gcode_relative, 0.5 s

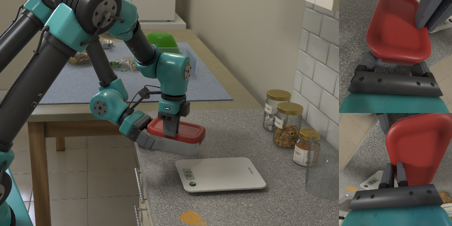R 575 -97 989, -2 1 -100, 74 67 -1, 11. L 563 -18 933, 60 -68 -43, -75 -66 0, 78. Camera -34 -1225 1564, 44 82 -38, 89 -46 4

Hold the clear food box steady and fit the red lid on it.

T1 G91 G1 X-1.3 Y-0.2 Z-0.5 A-0.4 B0.2 C-0.1 S7.8
T2 G91 G1 X0.0 Y0.0 Z0.0 A0.0 B0.0 C0.0 S74.0
